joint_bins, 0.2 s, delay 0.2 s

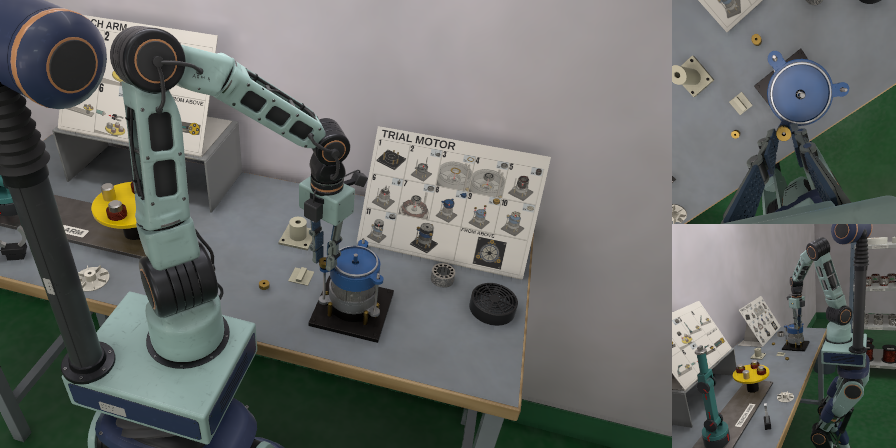R joints -47 17 -87 131 23 51 -34, 307 -174 175, 1 0 -100, -36 -93 -1, 23. Torso joints 384. Base. Camera -639 -455 1057, 75 21 -63, 29 -96 3

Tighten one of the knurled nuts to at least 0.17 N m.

132 156 119 127 154 143 188 25 129 128 128 128
